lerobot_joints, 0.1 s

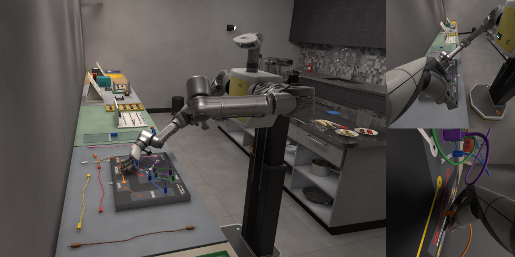R joints 36 27 -54 84 28 -21 -45, 746 -38 50, 81 5 -59, -2 100 6, 2, tips 18 39 122, 19 65 124, 7 49 68, -11 47 60. L joints 61 93 -62 91 -35 86 128, 463 374 406, -43 -15 -89, -34 94 0, 15, tips 16 -29 122, 18 -73 123, 7 -47 80, -11 -43 71. Torso joints 852. Base. Camera 832 1388 759, -30 -90 -32, -95 30 4
{"right_j1.pos": 35.8, "right_j2.pos": 27.3, "right_j3.pos": -54.2, "right_j4.pos": 84.4, "right_j5.pos": 28.1, "right_j6.pos": -21.4, "right_j7.pos": -45.0, "right_grip.pos": 2, "right_thumb_x.pos": 17.8, "right_thumb_y.pos": 38.8, "right_thumb_z.pos": 121.8, "right_index_x.pos": 18.9, "right_index_y.pos": 64.7, "right_index_z.pos": 123.7, "right_middle_x.pos": 6.8, "right_middle_y.pos": 48.7, "right_middle_z.pos": 67.7, "right_ring_x.pos": -10.8, "right_ring_y.pos": 46.5, "right_ring_z.pos": 59.5, "left_j1.pos": 60.7, "left_j2.pos": 93.1, "left_j3.pos": -61.6, "left_j4.pos": 91.0, "left_j5.pos": -35.4, "left_j6.pos": 86.0, "left_j7.pos": 128.2, "left_grip.pos": 14, "left_thumb_x.pos": 16.1, "left_thumb_y.pos": -28.9, "left_thumb_z.pos": 122.1, "left_index_x.pos": 17.6, "left_index_y.pos": -72.9, "left_index_z.pos": 123.3, "left_middle_x.pos": 6.8, "left_middle_y.pos": -46.8, "left_middle_z.pos": 79.9, "left_ring_x.pos": -10.7, "left_ring_y.pos": -43.4, "left_ring_z.pos": 71.0, "t1.pos": 851.5, "forward.pos": 0.0, "left.pos": 0.0, "turn_left.pos": 0.0}

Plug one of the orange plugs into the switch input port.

{"right_j1.pos": 35.9, "right_j2.pos": 27.3, "right_j3.pos": -54.3, "right_j4.pos": 84.1, "right_j5.pos": 28.2, "right_j6.pos": -21.3, "right_j7.pos": -45.2, "right_grip.pos": 2, "right_thumb_x.pos": 17.8, "right_thumb_y.pos": 37.7, "right_thumb_z.pos": 121.8, "right_index_x.pos": 19.2, "right_index_y.pos": 64.1, "right_index_z.pos": 123.3, "right_middle_x.pos": 6.8, "right_middle_y.pos": 48.7, "right_middle_z.pos": 68.0, "right_ring_x.pos": -10.8, "right_ring_y.pos": 46.5, "right_ring_z.pos": 59.6, "left_j1.pos": 60.7, "left_j2.pos": 93.1, "left_j3.pos": -61.6, "left_j4.pos": 90.9, "left_j5.pos": -35.4, "left_j6.pos": 86.0, "left_j7.pos": 128.2, "left_grip.pos": 14, "left_thumb_x.pos": 16.7, "left_thumb_y.pos": -29.0, "left_thumb_z.pos": 122.2, "left_index_x.pos": 17.5, "left_index_y.pos": -72.7, "left_index_z.pos": 123.3, "left_middle_x.pos": 6.8, "left_middle_y.pos": -47.2, "left_middle_z.pos": 79.8, "left_ring_x.pos": -10.8, "left_ring_y.pos": -43.2, "left_ring_z.pos": 70.4, "t1.pos": 851.5, "forward.pos": -0.1, "left.pos": 0.1, "turn_left.pos": 0.0}
